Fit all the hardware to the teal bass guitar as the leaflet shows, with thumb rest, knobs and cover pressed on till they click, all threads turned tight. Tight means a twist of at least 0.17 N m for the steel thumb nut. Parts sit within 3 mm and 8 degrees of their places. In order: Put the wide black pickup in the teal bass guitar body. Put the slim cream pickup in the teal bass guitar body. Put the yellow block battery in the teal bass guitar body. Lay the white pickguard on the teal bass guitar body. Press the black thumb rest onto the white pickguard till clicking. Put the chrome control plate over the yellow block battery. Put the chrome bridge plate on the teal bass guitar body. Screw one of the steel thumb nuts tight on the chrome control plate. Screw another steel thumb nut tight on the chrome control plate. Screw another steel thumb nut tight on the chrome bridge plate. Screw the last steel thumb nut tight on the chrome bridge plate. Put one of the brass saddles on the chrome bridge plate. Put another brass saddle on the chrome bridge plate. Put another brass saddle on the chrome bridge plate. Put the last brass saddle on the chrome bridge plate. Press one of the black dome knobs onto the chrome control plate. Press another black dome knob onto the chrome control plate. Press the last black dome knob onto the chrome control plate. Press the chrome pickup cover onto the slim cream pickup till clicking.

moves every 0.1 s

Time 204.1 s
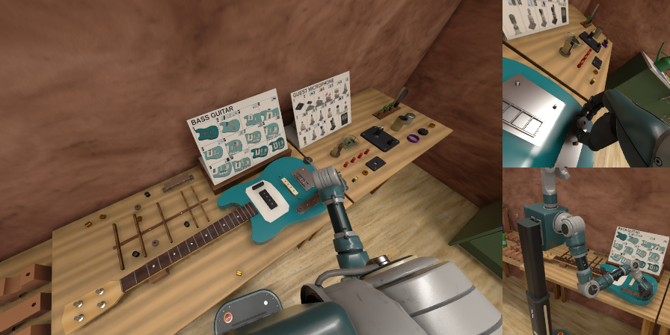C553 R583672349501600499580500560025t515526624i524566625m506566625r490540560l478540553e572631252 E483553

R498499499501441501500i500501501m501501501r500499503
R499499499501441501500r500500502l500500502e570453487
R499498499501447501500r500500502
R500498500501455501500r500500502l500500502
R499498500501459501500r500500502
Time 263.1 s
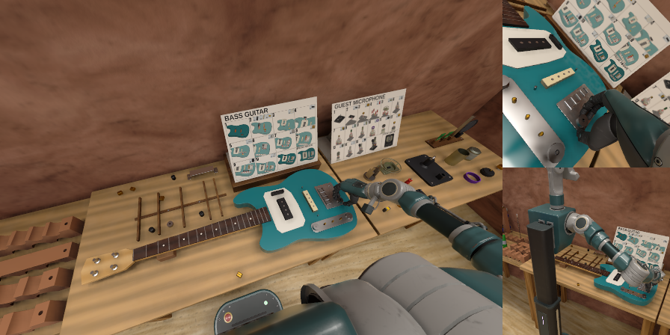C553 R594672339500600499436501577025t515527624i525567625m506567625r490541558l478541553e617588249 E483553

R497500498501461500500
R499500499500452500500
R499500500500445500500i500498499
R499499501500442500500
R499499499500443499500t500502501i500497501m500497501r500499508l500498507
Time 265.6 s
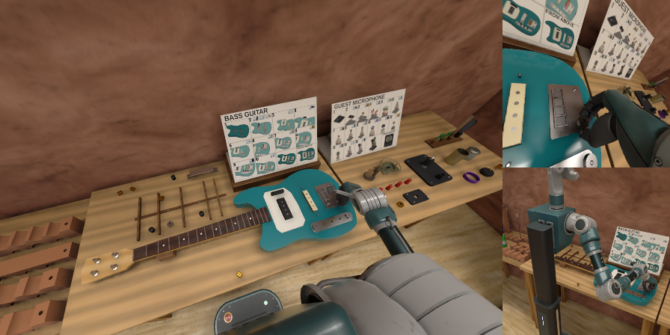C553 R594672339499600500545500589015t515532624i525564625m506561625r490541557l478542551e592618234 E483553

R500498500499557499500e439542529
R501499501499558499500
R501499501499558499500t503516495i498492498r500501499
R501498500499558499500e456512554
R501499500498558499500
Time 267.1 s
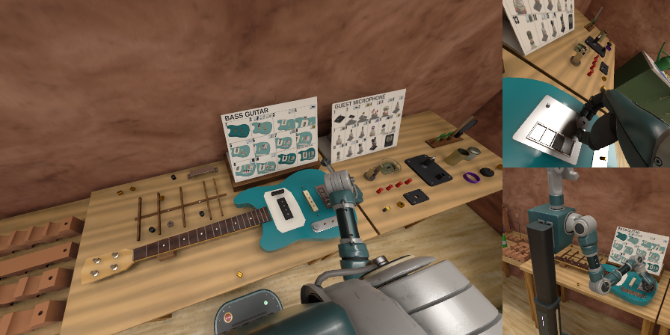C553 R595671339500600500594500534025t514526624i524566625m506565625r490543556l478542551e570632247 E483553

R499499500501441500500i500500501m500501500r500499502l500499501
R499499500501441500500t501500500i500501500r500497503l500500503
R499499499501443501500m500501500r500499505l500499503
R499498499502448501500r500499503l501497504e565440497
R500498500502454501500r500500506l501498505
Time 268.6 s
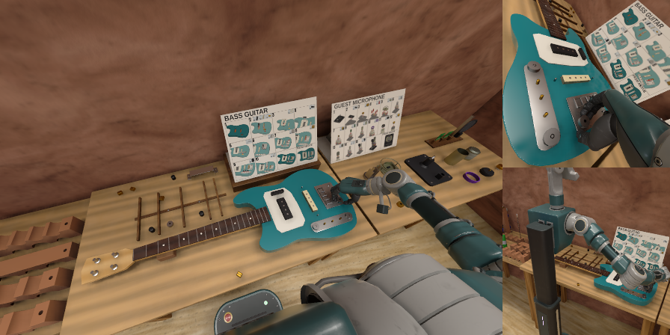C553 R593672339500600500410500543026t515526624i523567625m506567625r490540566l479539559e612594257 E483553

R499500500501442500500
R499499499501442500500t500502500i500498500m501497500
R500498498500449499500t500504500i500495500m501495500
R500498498500460499500m500495500
R501499498500477499500t500504500i500498500m500495500
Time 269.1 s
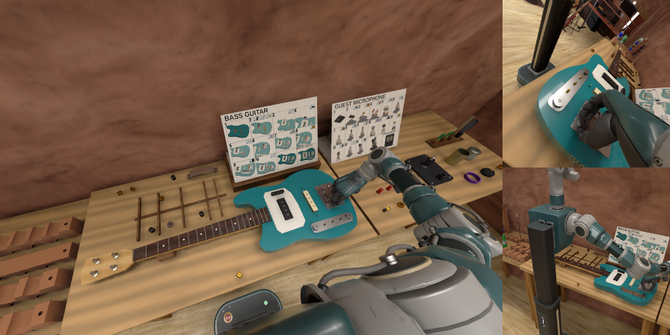C553 R594672339499600501409499458021t515528624i523565626m507564626r490540566l479539559e603597279 E483553

Ri500500499m500501500
R501499498499499499500i500496499m500498499
Rt501508497i499493498m500494497r500500498l500500498
R500500498500500499500t502514496i499490498m499490496r500500497l501500497
R500500498500503499500t502514496
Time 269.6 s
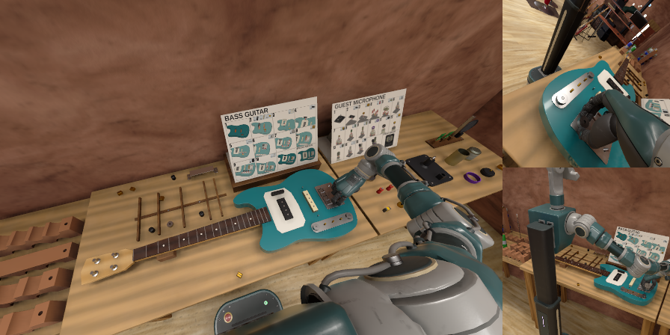C553 R594672339499600500416499446017t515531624i524564625m506562625r490540564l479539558e602597281 E483553

R501499498500516499500t502514496r500500497l501501497
R501500498500531499500r500500497
R501500497500545500500i498491497l500500498
R501500497500555500500r500500497l500500498
R501499498500559499500e521491448
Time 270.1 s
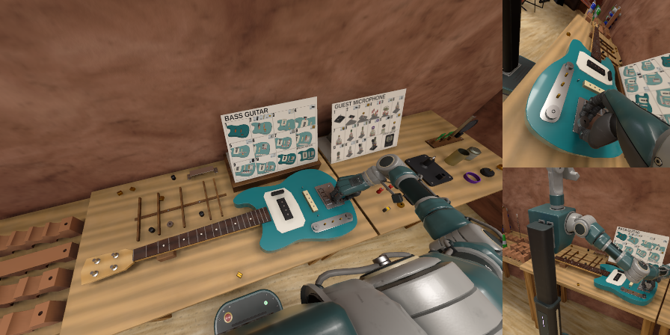C553 R594672339500600500400500493016t514532624i524563625m505561625r490540561l479540555e609596266 E483553

R501499498500559499500r500501497l500501498
R501499498501552500500
R501499498501544500500
R501499499500540500500r499501499l500501499
R501499499500537500500e505490484
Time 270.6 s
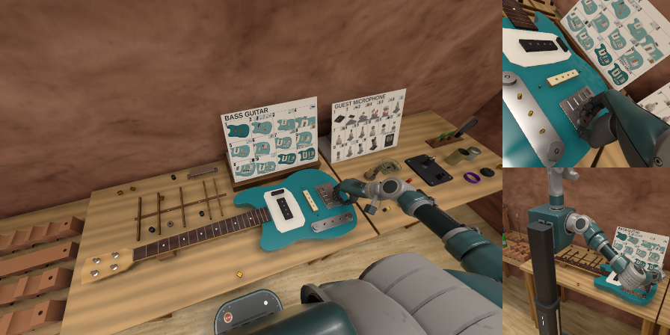C553 R593672339500600499435501576016t515532624i524564625m505561625r490541557l479541552e616590248 E483553

R500499498501534500500e496507480
R499499498501533500500t500513496i498490497m501493497r500501499
R498499499500535500500e473542473
R499499499500540500500
R499499499500544500500t501512496r500501499
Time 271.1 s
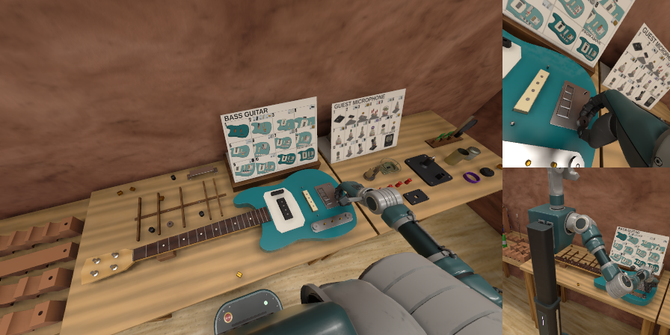C553 R593672339499600500502500600016t515532624i524564625m506561625r490542556l478541551e605606235 E483553

R499499499500549499500t501511497i498491498m500494498l500500499
R500499500499554499500t501513496i498491497m500493497
R500499500499557499500i498490497
R500499500499558499500t501514495e441533537
R501499499499558499500t501515495i498491497
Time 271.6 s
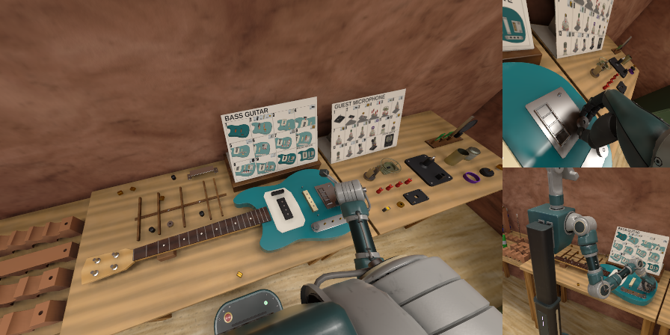C553 R595672339499600500586501552016t514531624i524563625m507561625r490543556l478542550e572631242 E483553

R501500499499558499500t502515495
R501500499499558499500e462504556
R501499499498557499500t502514496i499494498m499496498e475495557
R501499499498550500500t501506498i500497499m500498499
R501499499499541500500t501500500i500501500m501500500
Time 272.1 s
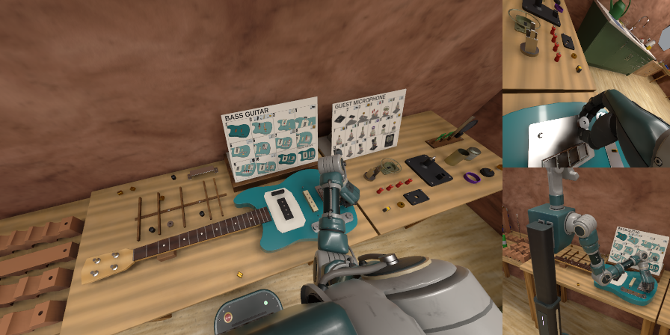C553 R595672339499600500588501453017t513530624i524562625m506561625r490543556l478542550e553633269 E483553

R501499499500514499500t501499500m501501500
R501499499500482499500t501498500i500502500m500502500
R502499499500459500500t501498500i500502500m500502500e523508461
R501499499501448500500t500498500i500503500
R500499499501443500500t500499500i500502500
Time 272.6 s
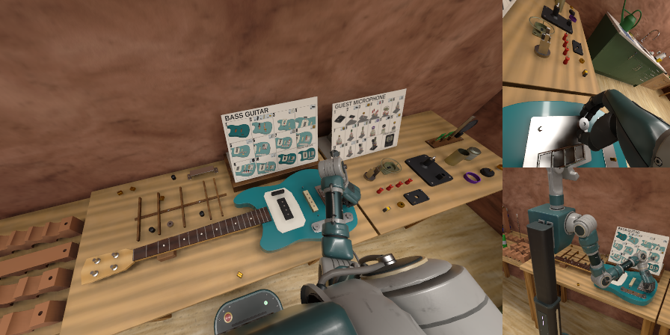C553 R596672339500600500596500474023t514526624i524565625m507563625r490543556l478542550e558634260 E483553

R499499498501441500500e546492445
R499499499501441500500
R499499499501441501500t500501500m500503500r500499502l500499501
R499499500501441501500t501501500i500501500m499503500r500498506l501498505e564463465
R500499500502442500500m499503500r500499505l501499504
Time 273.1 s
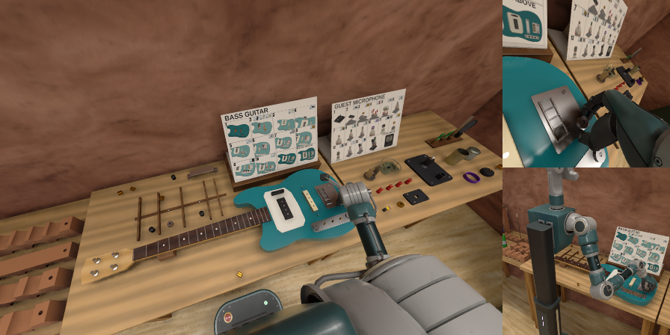C553 R595672339500600499560501580025t514526624i524566625m507566625r490542558l478540552e585624237 E483553

R499498499502447500500r500497505l501499506
R499498499502453501500r500498504
R500498500501457501500l500499504
R501498501501464500500r500500502l500500502
R501498501501470500500
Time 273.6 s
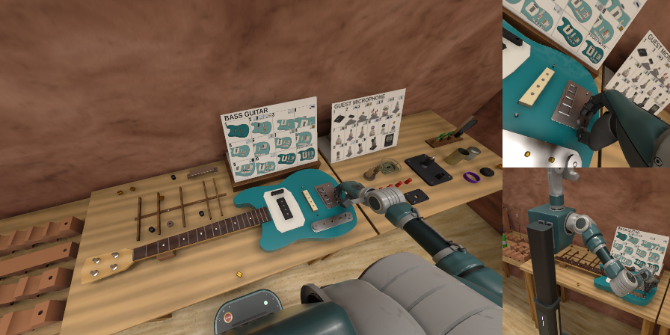C553 R593672339501600500480500598026t515526624i524567625m506567625r490539564l478539559e613594240 E483553

R501498500500473500500r500501501e519460530
R502498500500473500500r500501501
R500499500500470500500e494514509
R498499500501465500500e486530507
R497499499501463501500
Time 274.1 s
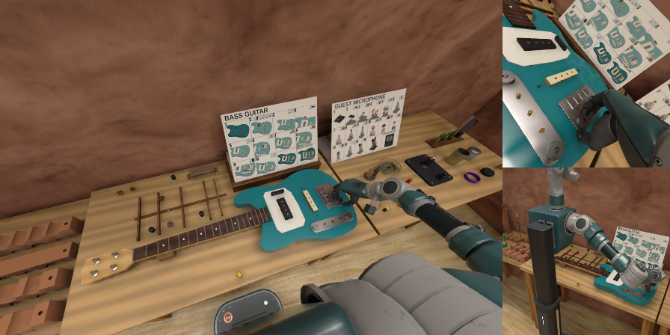C553 R594672339501600499436501577026t515526624i524568625m506567625r490540566l478539559e616590249 E483553

R498499499500457500500
R498501499500448500500
R499500500500442500500
R499499500500441500500m500499500
R500498499500447499500t500504500i500496500m500495500
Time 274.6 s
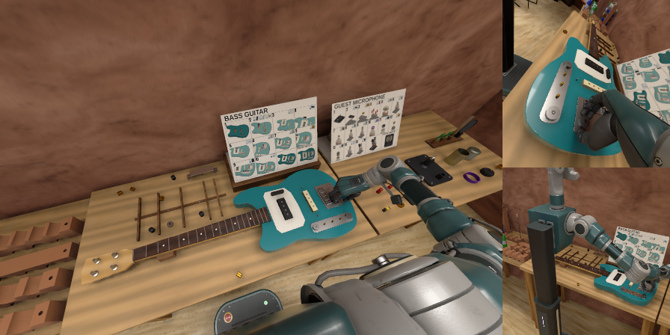C553 R594672339499600500401499487026t515526624i524567625m506567625r490540566l478539559e607596271 E483553

R499498498500456499500
R500499497500483499500i500496500m500495500
R501499497500515499500t500503500i500502500m500501500
R501500497500539500500t500503499i499498499m500498499
R501500498500552500500t501509498i499495499m500495498r500500498l500500498e520494459
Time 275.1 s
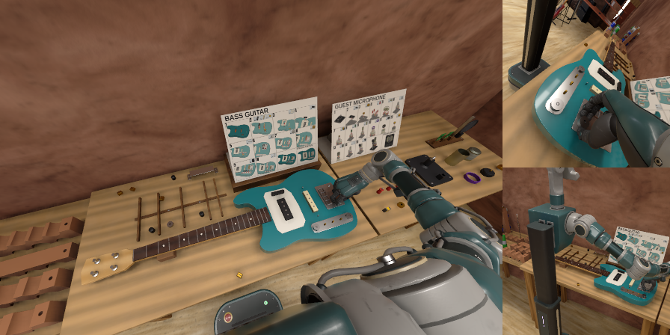C553 R594672339500600500402500478020t515530624i524565625m506565626r490540566l478539559e607596273 E483553

R500499498500558500500t502514496i499492498m500491496r500500497l501500497
R500499499500559500500i499492498m500490496r500500497
R501498499500554500500t503514496i499491498r500500497l501501497
R501498499500546500500r500500497
R502498499501541499500r500500497l500500498
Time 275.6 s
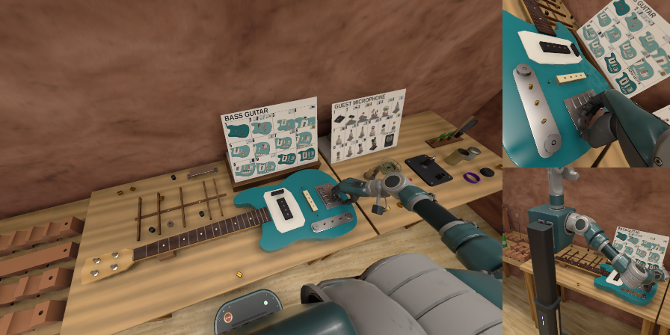C553 R593672339500600499426501568016t515532624i525564625m507563625r490540561l479540555e615591251 E483553

R501498500501537499500i498491497m499490496r500500497l500500498
R500498499501533500500e503495487
R499498499501530501500m499491497r500501498l500501498e493516479
R499498499501530501500
R499498499500534500500
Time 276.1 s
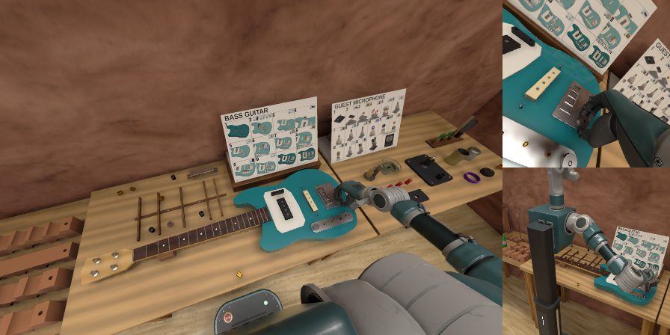C553 R593672339499600499478500598016t516532624i525564625m506562625r491541558l479541552e614593241 E483553

R499498500500540500500t500510497i498492498m500494498r499501498l500501499
R499499500500545499500t499508497i498493498m500495498
R500499500500551499500l500501499
R501499500499555499500t500510497r500502499
R501499499499557499500i499495498m500496498
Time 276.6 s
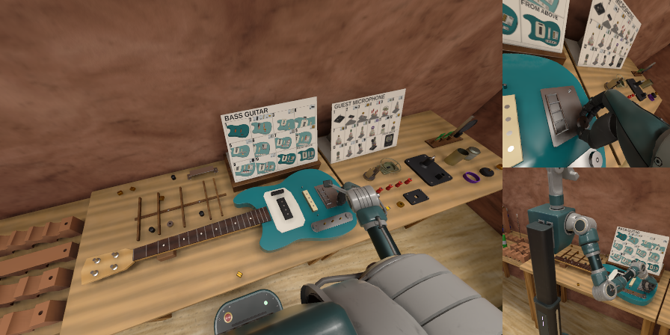C553 R594672339499600500561500579017t515530624i524563625m506561625r490542556l478542551e585624236 E483553

R501499499499558499500t501513496i499494498m500496498e443532539
R501499500498558499500t501515496m500495498
R501499500498558499500t501516495i499493498m500494498
R502499499498558499500e461502557
R502499499498556499500t502512497i499496499m500496499
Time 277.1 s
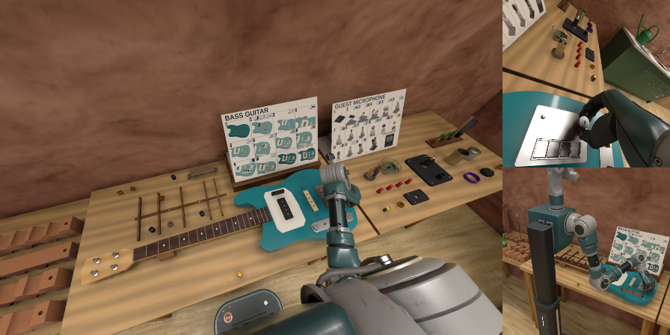C553 R595672339499600501599501483016t513530624i524562625m506561625r490543556l478542551e558634260 E483553

R502499499499548499500t501503500i500499500m500499500
R502499499499538499500t501499500i500501500m500501500
R502499498499521499500t501499500i500502500
Rt501499500i500503500m500502500
Rt501499500
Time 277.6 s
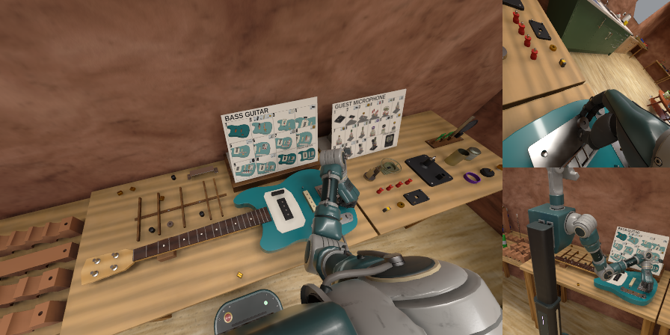C553 R595672338500600500574500433021t513527624i524564625m506563625r490543556l478542551e550631276 E483553

Ri500501500m500502500
Rt502500499
hold
R501500500
hold
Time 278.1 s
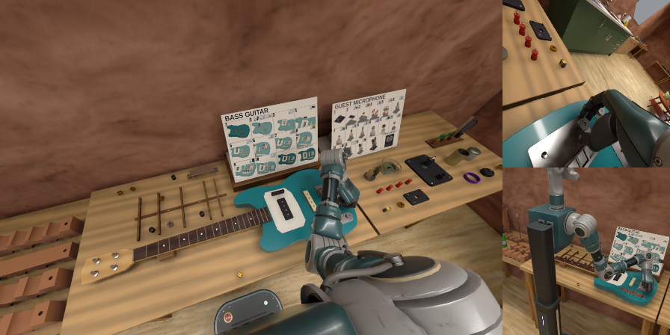C553 R596672339500600500575500433025t514525624i524565625m506565625r490543556l478542551e550631276 E483553

Rt502502500
R500499499
hold
Rt500502500
R500499498500491500500t500502500
R500499498500476500500
R500499498501461500500t499503500e520509461
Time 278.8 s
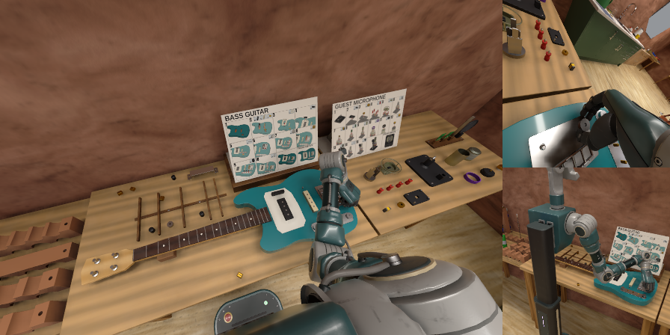C553 R596672339500600500584500446024t516526624i524565625m506565625r490543556l478542551e552632272 E483553

R499499498501449500500
R499499498501443500500t498503499
R499499498501442500500t498503499e544495445
R500499498501442500500
R500499499501441500500t498504499
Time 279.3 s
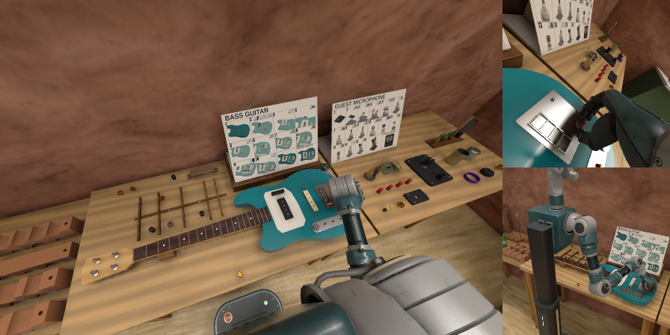C553 R596672339500600499590500543024t514526624i524565625m506565625r490543556l478542551e572631245 E483553

R499499499501441501500t499503499e562465463
R499498499502442501500
R499498500502446501500
R500498500502452500500t501499501m500502500r500499502l500499501
R499498500501456500500t501498501
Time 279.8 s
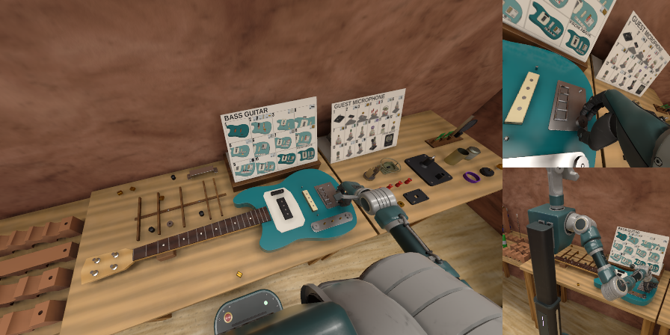C553 R594672340501600500511500599022t513529623i524566625m506565625r490543556l478542551e603608235 E483553

R499498500501463501500l500500501
R501498500501469501500r500500501l501500501
R502499500501472500500
R501499500500473499500e508481522
R500499500500471499500e495511509
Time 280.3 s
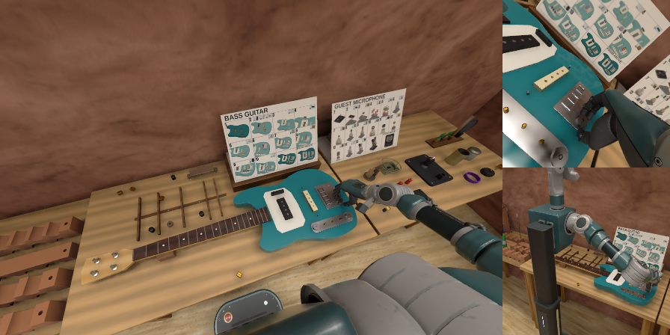C553 R594672339501600499448501586025t514527624i524567625m506566625r490542558l478541553e618584248 E483553

R498499499500466501500e486530506
R497500498500462501500
R498500498500456500500i500497500
R499500499501448500500
R499499500501443500500i499497499
